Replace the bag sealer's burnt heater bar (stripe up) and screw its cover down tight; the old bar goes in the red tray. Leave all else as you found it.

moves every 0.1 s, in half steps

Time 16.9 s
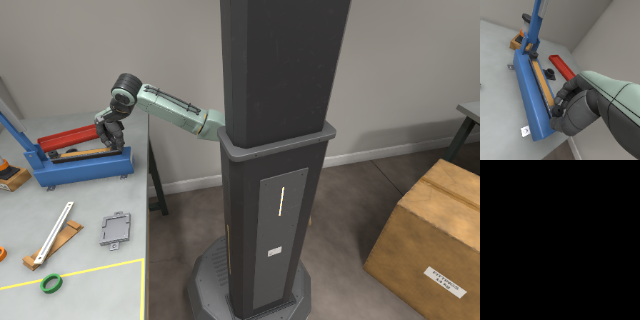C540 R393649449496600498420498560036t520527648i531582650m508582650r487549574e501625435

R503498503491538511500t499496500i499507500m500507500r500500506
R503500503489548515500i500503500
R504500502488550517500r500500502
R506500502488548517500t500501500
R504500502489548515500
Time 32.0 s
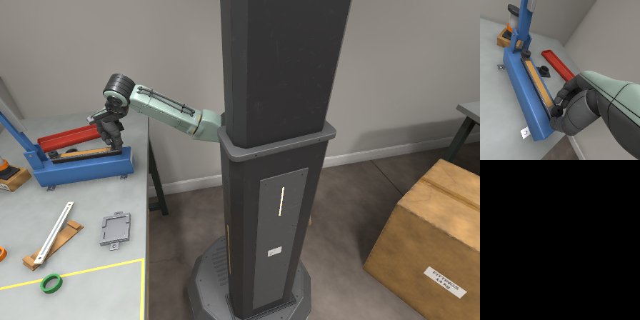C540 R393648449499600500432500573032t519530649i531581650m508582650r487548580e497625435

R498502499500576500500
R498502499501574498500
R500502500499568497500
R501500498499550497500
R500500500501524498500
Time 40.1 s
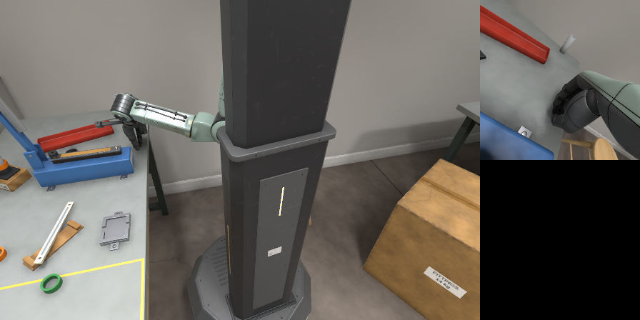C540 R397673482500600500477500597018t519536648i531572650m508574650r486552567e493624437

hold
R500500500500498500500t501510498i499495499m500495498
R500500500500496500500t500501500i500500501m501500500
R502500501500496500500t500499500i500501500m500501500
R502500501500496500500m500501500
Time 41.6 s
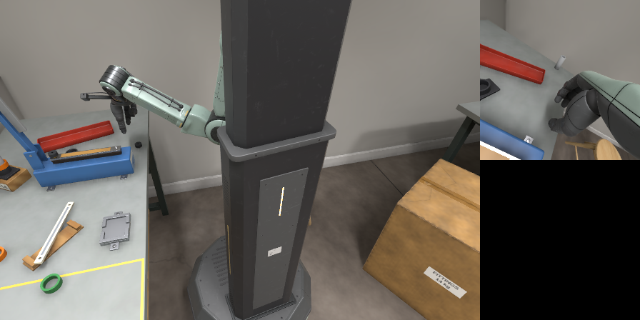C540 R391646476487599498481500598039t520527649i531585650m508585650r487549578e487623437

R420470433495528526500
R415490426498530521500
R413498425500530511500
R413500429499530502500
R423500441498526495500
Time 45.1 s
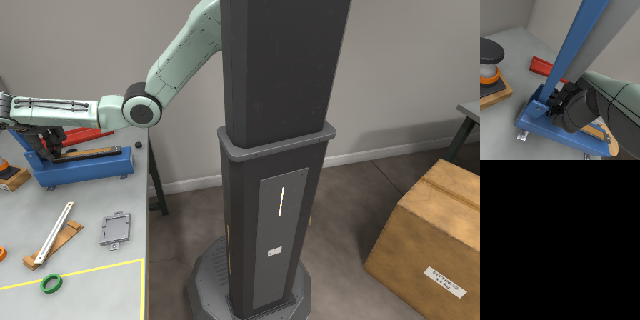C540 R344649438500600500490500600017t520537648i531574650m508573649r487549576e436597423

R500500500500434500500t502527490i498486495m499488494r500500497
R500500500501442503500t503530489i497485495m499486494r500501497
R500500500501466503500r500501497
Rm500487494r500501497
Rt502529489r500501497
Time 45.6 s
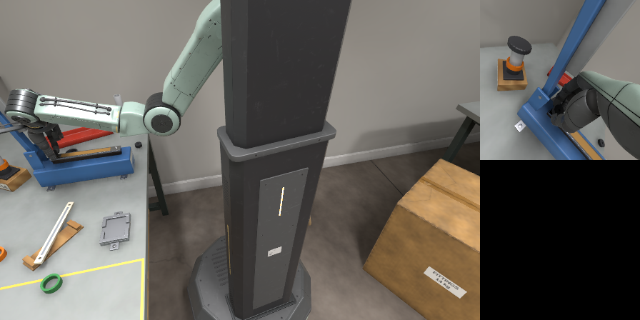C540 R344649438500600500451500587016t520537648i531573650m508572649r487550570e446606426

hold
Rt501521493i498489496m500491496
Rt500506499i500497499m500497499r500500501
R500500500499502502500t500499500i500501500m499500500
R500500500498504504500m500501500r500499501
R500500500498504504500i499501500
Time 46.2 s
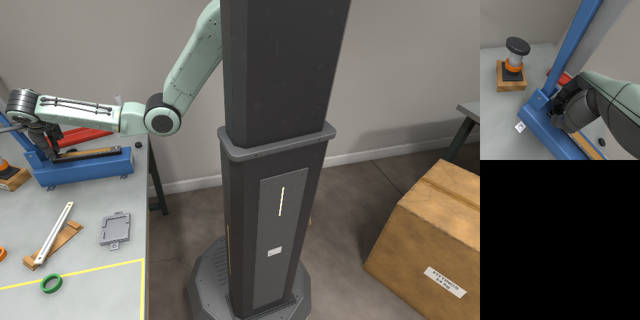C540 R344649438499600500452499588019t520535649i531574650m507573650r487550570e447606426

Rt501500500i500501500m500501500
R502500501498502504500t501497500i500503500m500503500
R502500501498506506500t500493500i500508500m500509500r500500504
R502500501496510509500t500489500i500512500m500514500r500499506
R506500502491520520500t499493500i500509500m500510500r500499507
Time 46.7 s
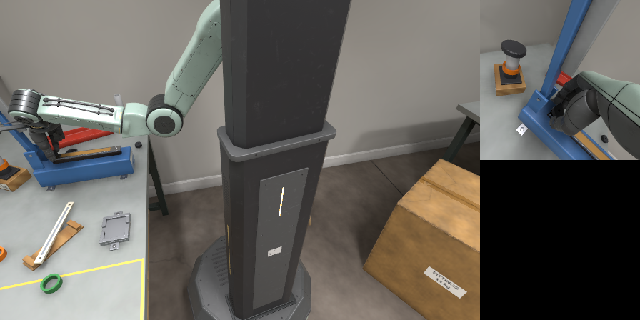C540 R344649438493600498457499591035t520529649i531582650m508582650r487549573e448608426

R509500504489528530500r500499506
R507500503489526530500
R506500502490520522500r500500502
R502500501495512511500
hold
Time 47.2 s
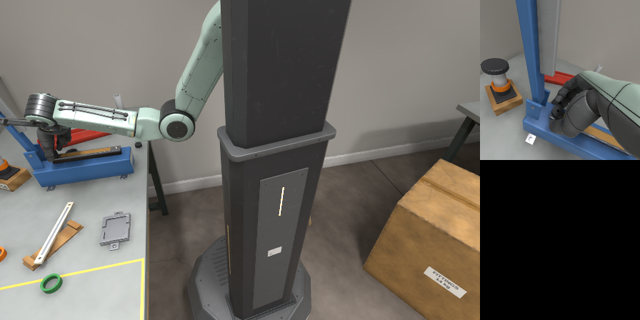C540 R344649438470595493477500597043t519525649i531587650m508587650r487548579e456612427

R500502500
R500500500500500500500
hold
hold
hold
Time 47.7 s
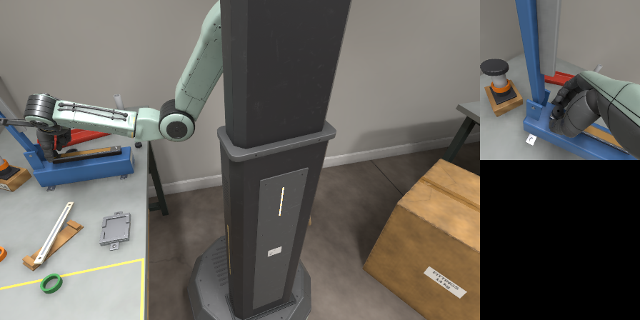C540 R344649438470595493477500597043t519525649i531587650m508587650r487548579e456612427

R498502514
R497502527
R510502528
R521500527t500503500
R518500530t499507499
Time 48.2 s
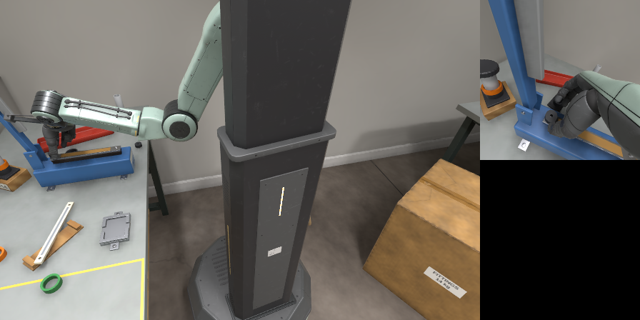C540 R347649444470595493477500597048t519520649i531587650m508587650r487548579e458613429

R503500534t500509499
R487500534t501509499
R474500524t503509500
R466500507t504506500
R466498494t505502500
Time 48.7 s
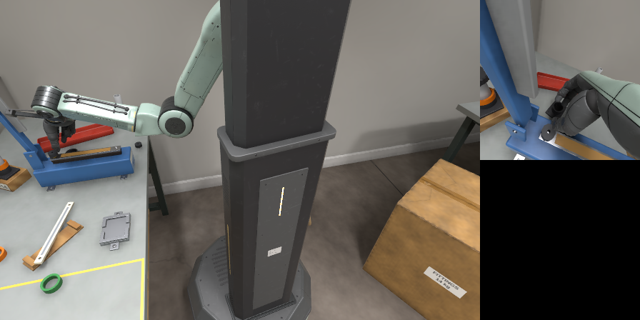C540 R342649450471595493477500597035t517533648i531587650m508587650r487548579e455612431

R472498479t505498501
R482500470t504495501
R497502466t502491501
R513502466t499489501
R526502474t496488501
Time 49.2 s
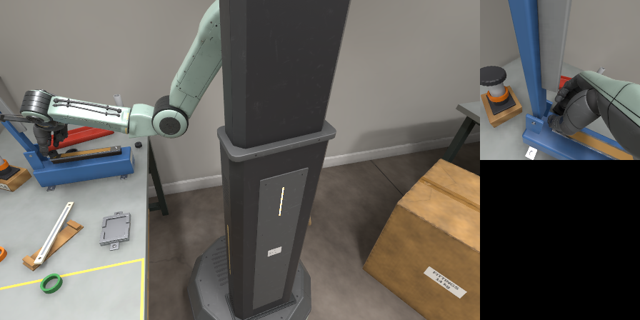C540 R340648443470595493477500597039t527529648i531587650m508587650r487548579e452610429

R535502489t493489501
R537502505t491494501
R531500518t492499500
R518500530t494503500
R505502535500500500500t497505499
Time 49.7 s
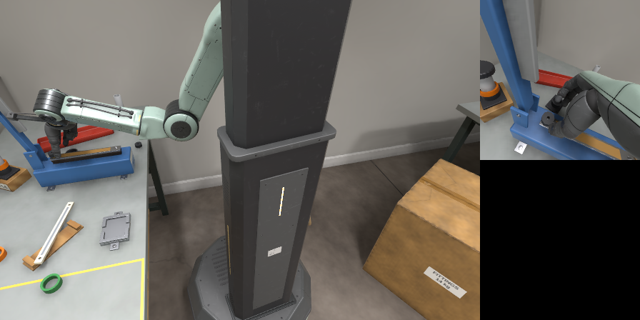C540 R347649446470595493477500597050t516518649i531587650m508587650r487548579e458614430

R489500530t499507499
R476500520t502507499
R469498506t504507500
R466498494t506505500
R468500478t508501501
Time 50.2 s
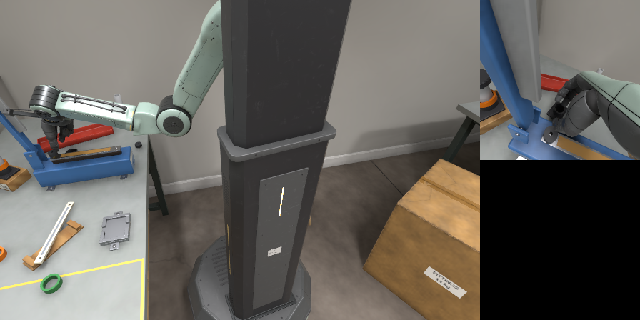C540 R340648450470595493477500597036t515532647i531587650m508587650r487548579e453611431

R479500467t508496501
R496502463t506491502
R513504464t502489502
R527504473t498489502
R533502484t495490501
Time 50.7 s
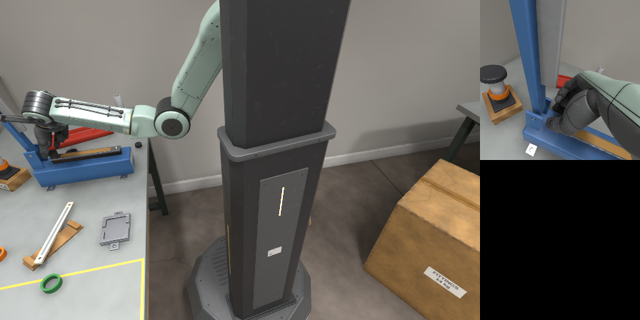C540 R340648442470595493477500597042t527526649i531587650m508587650r487548579e453611428

R527502483t492494500
R516502479t493498499
Rt496502499
Rt499504500
R501500498t501504500
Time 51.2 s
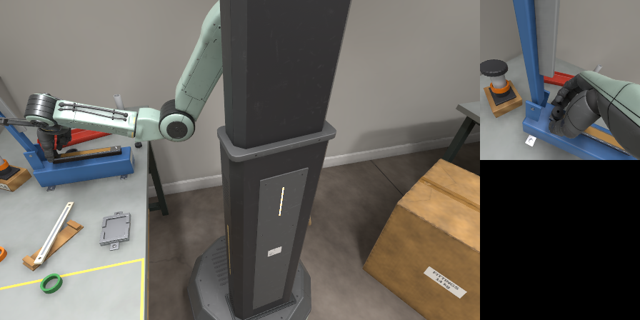C540 R344649439470595493477500597045t519523649i531587650m508587650r487548579e456612427

Rt501503500
R501500498
hold
hold
hold
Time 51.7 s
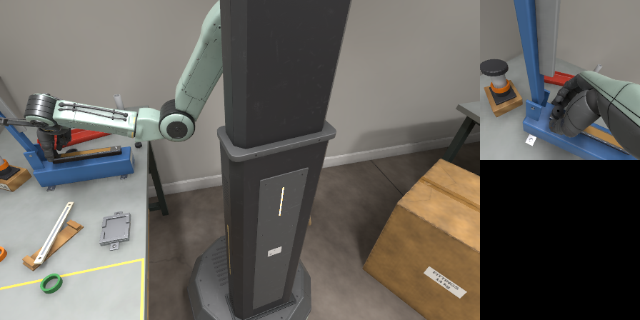C540 R344649439470595493477500597043t519525649i531587650m508587650r487548579e456612427

R497498512
R498498525
R508498527
R519500526
R516500529t499507499
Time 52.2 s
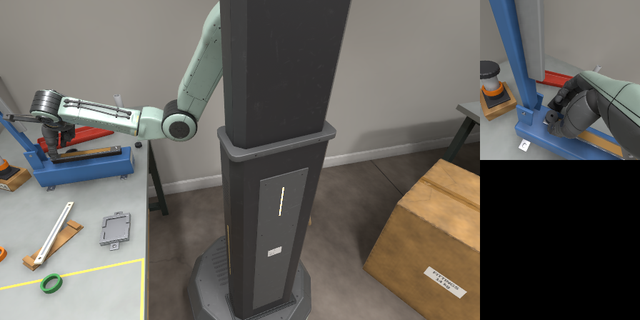C540 R346649444470595493477500597049t519519649i531587650m508587650r487548579e457613429

R505500533t499509499
R490500533t501510499
R478500525t504510499
R469498511
R467498496t505503500
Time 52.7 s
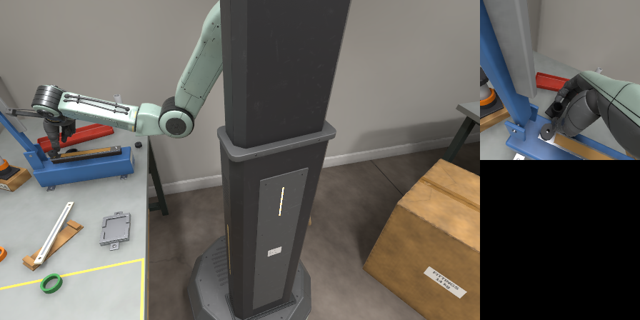C540 R342648450470595493477500597036t517532647i531587650m508587650r487548579e455612431

R472498484t505499501
R479500473t504495501
R491502470t503492502
R505502467t500490502
R519502471t497488502
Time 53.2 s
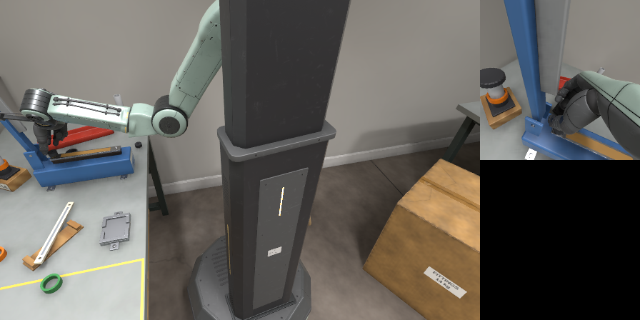C540 R339648443470595493477500597037t526531649i531587650m508587650r487548579e451610429

R530502482t494489501
R536502498t492491500
R535500511t492497499
R525500524t493501499
R516500529t495504499
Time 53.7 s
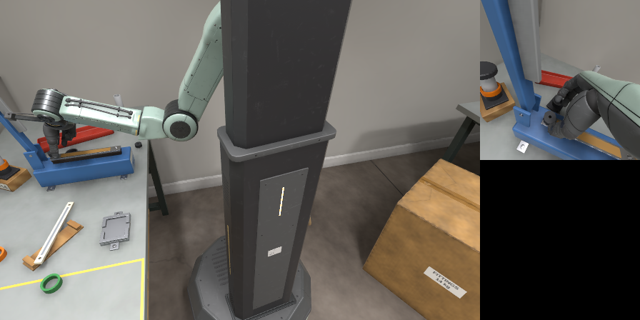C540 R347648445470595493477500597050t517518649i531587650m508587650r487548579e458613429

R517500521t497506500
R519500506t500507500
R511502481t502505500
R494500463t503503500
R477500462t503501500
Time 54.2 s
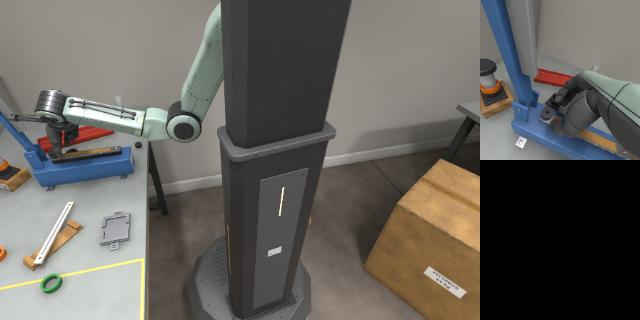C540 R348648442470595493477500597043t518525649i531587650m508587650r487548579e460614429

R468500469
R477500483
hold
hold
hold
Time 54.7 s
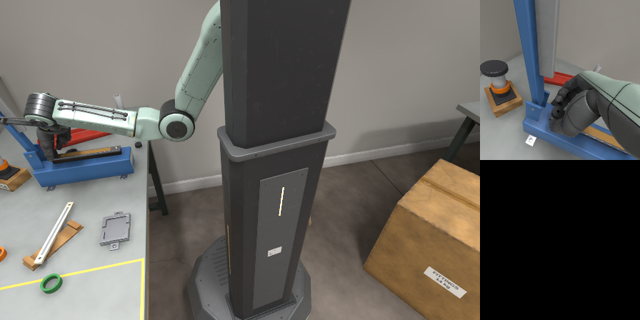C540 R344648439470595493477500597042t519526649i531587650m508587650r487548579e456612427

hold
hold
R496500514
R496500524
R505500524
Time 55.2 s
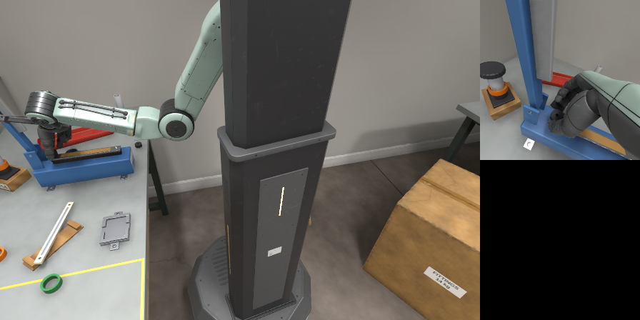C540 R344648441470595493477500597046t520522649i531587650m508587650r487548579e455612428

R514500519
R516500518t499506499
R514500523t499508499
R506500527t500510499
R500500526t502510499
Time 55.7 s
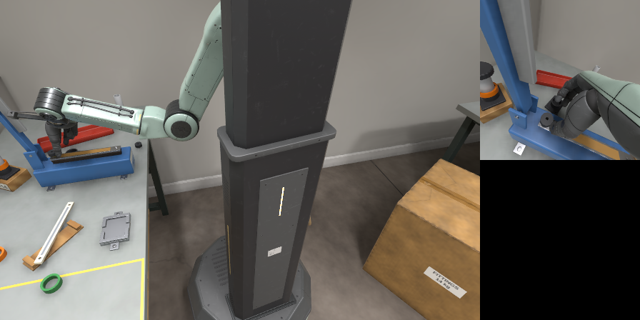C540 R347648447470595493477500597046t516522649i531587650m508587650r487548579e458614430

R506500520t504510499
R515500511
R516502489t502501500
R510500472t500496501
R498498464
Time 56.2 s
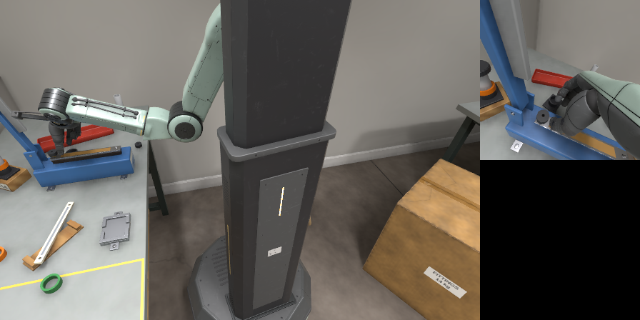C540 R350648445470595493477500597040t520528648i531587650m508587650r487548579e461615430

R487500466t499496501
R476500470
R471500476500502500500
R480500487500510496500
R492500494498520488500
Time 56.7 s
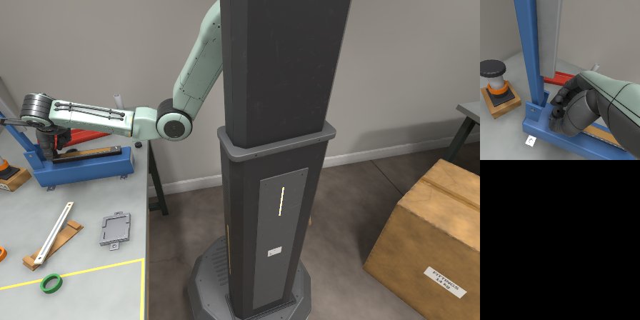C540 R344648439472596495483501599042t520526649i531587650m508587650r487548579e454611427

R497498497499532482500
R497498497499540478500
R494498498499540478500
R494498498498534480500
R496498498499532482500
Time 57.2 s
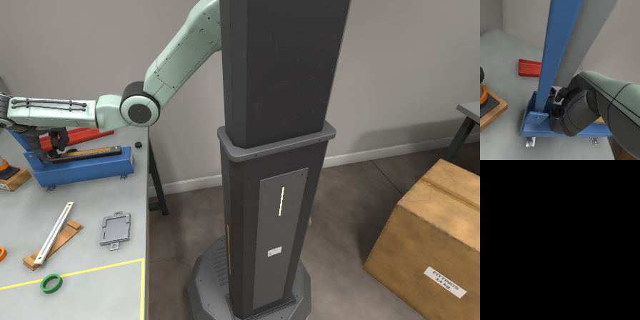C540 R344649438490600500518502598042t519526649i531587650m508587650r487548579e435596422

R498498499498530484500
R498498499497524486500
R498498499498520488500
R500498500
hold
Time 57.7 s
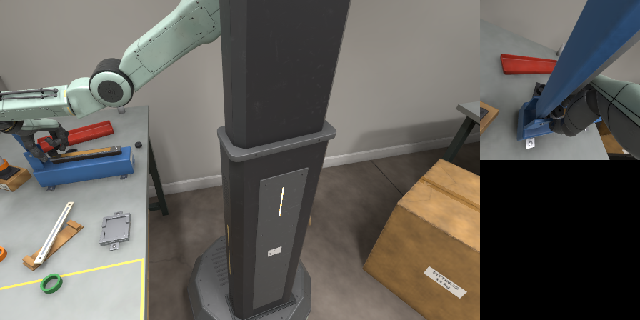C540 R344648438500600500536500593042t519526649i531587650m508587650r487548579e421580421

R502500501500500500500
hold
hold
R500500500500498500500t500504500i500497500m500498501
R500500500500496500500t500506500i500494500m500496501
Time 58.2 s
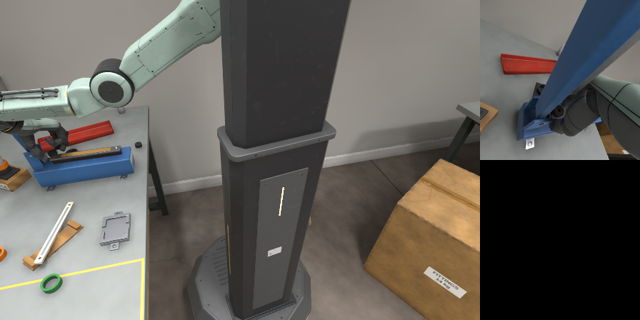C540 R344648438500600500535500594040t520527649i531586650m508586650r487548579e422580421

R501500498500496500500t500506500m500495500
R502500501500496500500t500506500i500494500m501494500
R500500500500494500500t500505500i500494500m501494500
R500500500t500505500i500494500m500494500
R500500500500496500500t500505500i500494500m500494500
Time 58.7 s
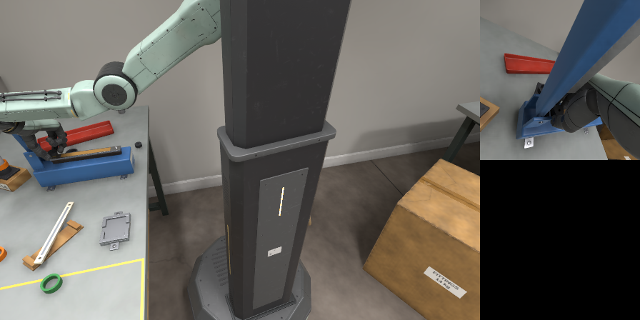C540 R344648438500600500531500595023t520535649i531576650m508577650r487548579e423582421

R500498500500496500500t500500499i500494500m500494500
R500500500500496500500i500494499m500494499
R500500500500492500500t500507498i499497499m500497498
R500500500500474500500t501516496i499495498m499495497r500501498
R499498497500456500500t502524493i498492497m499492496r500500496
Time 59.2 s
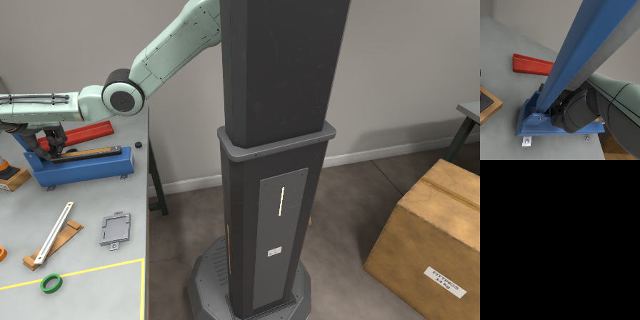C540 R344648438500600500516500599018t520536648i531573650m508575650r487549578e426587421

R502496501500446500500t502524493i498490497m499490496
R502496501500440500500i498489496r500500497
R502496501499438502500r500500497
R501494503499434502500t502521493r500500497
R501494503500432500500r500501497
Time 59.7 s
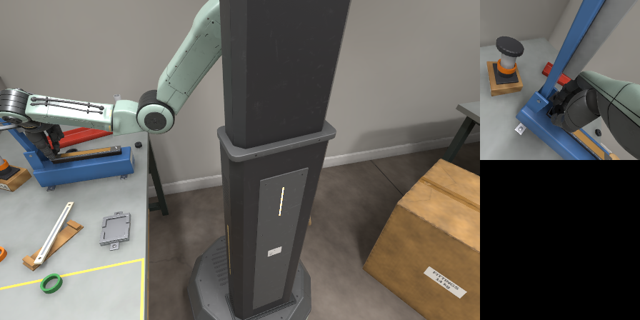C540 R344648438501600500457500590017t520538649i531573650m507574650r487549573e443604425

R499492502501456503500r500501497
R499492502501486503500
R499494502499498502500r500501497
hold
hold
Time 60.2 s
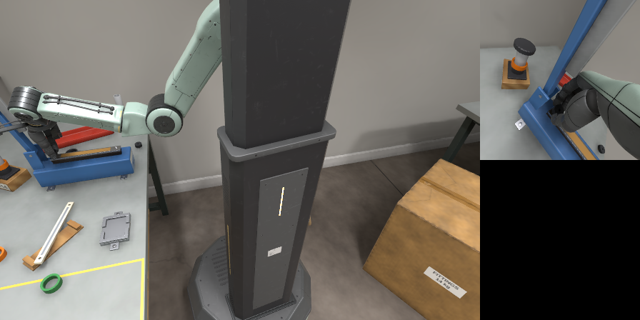C540 R344648438500600500445500583017t520538649i531573650m507574650r487550569e448607427

R499494502500502500500t501517495i498491497m500492497r500501499
R499494502500504500500t500507498i499497499m500497499
R499494502500506500500t500499500i500501500m500501500r500500501
R500494500500506500500r500499501
R502494501500506500500i500501500m500501500
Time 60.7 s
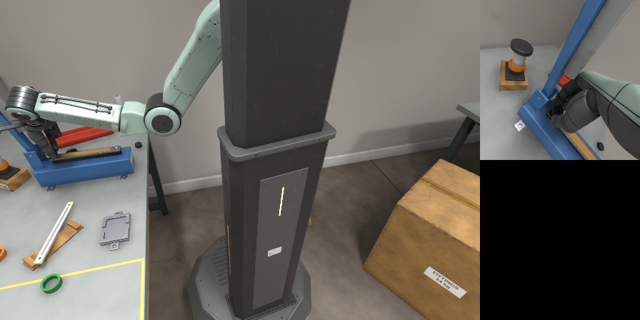C540 R344648438500600500448500585021t520535649i531574650m507575650r487551569e447607426

R502498501500508500500t501500500i500501500m500501500
R500502500500528500500t500499500i500503500m500503500
R500504500500550500500t500495500i500508500m500506500r500499503
R500504500500560500500t500494500r500499506
R501502498501564498500i500504500m501503500r500499507
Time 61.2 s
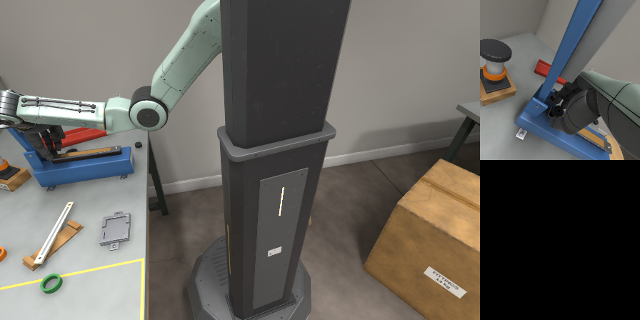C540 R344648438499600500486500599033t520530649i531582650m507581650r487549573e439600424

R501500498501564498500t500499500r500499506
R500500500500554500500t500501500r500499505
R501500503500546500500r500500503
R499500502498544499500
R500500500498532499500
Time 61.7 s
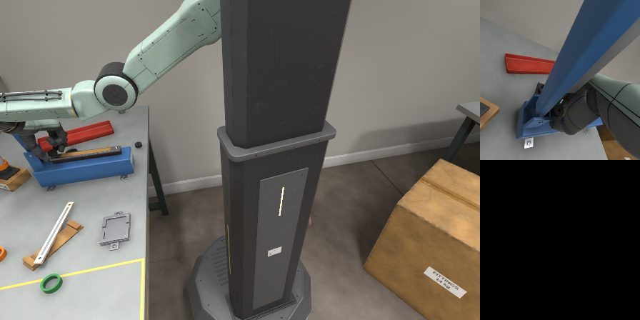C540 R344648438500600500533500594033t520530649i531582650m508581650r487548579e423582421

hold
hold
hold
hold
Rt499502500i500499500m500499500
R500500500500498500500t499505500i500495500m500495500
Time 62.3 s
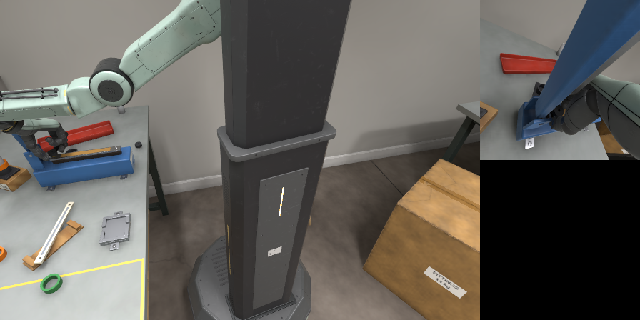C540 R344648438500600500536500593033t520530649i531582650m508581650r487549579e421580421

R500500500500496500500t500506500i500494500m500494500
R500500500500496500500t500506500i500494500m500494500
R500500500500496500500t500505500i500494500m500494500
R500500500500496500500t500500499i500494500m500497500
R500500500500494500500t500503499i499498499m500498499
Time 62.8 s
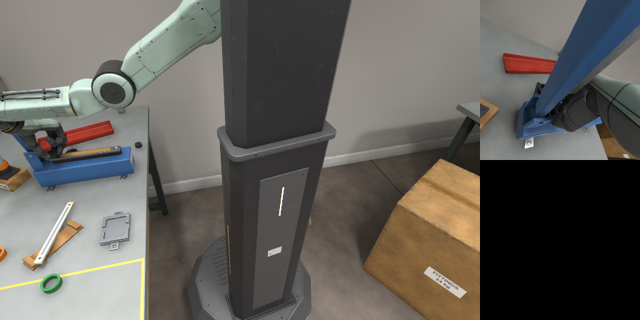C540 R344648438500600500532500595020t519535649i531574651m508575651r487549579e422581421

Rt501511497i499496498m500495497r500500499
R501498498500492500500t502520495i498493497m499492496r500500496
R501498498500476500500t501518495i499493498
R502498501500460500500r500500496
R502496501500450500500i499492498m500492497r500500497
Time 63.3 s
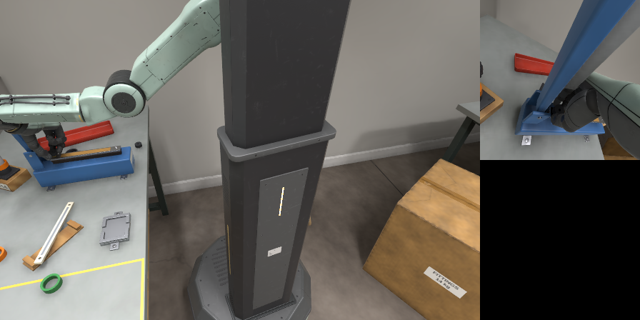C540 R344648438501600500513500599017t520537649i531574650m508574650r487549575e429589422

R502496501502442501500t501518494i498491497m500491496r500500497
R501494503501438503500t501520494i498490497m500490496r500501497
R501494503499434502500t501522493i498489496m500489495r500501497
R499494502499432502500r500501497
R500492500499448502500r500501497
